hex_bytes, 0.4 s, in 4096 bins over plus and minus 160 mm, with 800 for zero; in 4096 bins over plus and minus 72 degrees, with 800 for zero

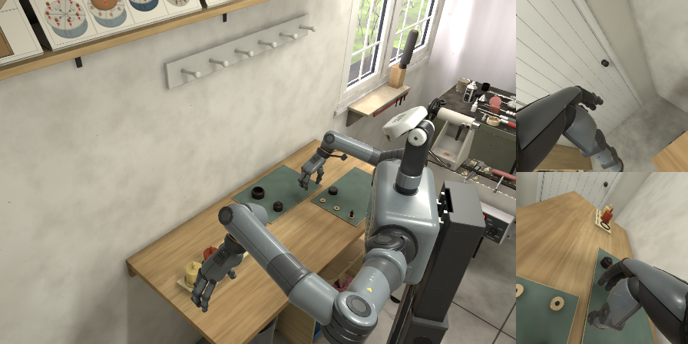R 257 1209 1532, -1 100 0, -85 0 -52, 52, tips 17 13 124, 27 81 125, 6 81 124, -13 40 66. L -96 938 748, 0 100 1, 74 -1 67, 96, tips 17 13 122, 29 -106 123, 6 -107 125, -18 -107 121. Camera 2169, 1 60 80, 100 -2 0

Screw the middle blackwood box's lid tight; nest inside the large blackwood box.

9383878318007FC8AE7628008008008008008008008008008008008007FB7FE8008008007FF000800800800800800800800800800800800800
